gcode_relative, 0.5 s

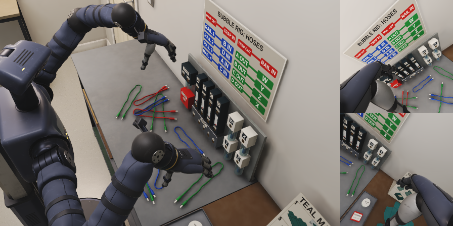R 395 -467 453, 0 0 -100, 100 0 0, 96, tips 15 -12 123, 21 106 124, 4 106 125, -13 107 122, -28 104 102. L 506 -60 534, 0 0 -100, -100 0 0, 96, tips 15 12 123, 21 -106 124, 4 -106 125, -13 -107 122, -28 -104 102. Base. Camera 155 -860 1157, 31 63 -71, 90 -44 0

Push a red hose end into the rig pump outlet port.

M100 (base) 0.0 0.0 14.8
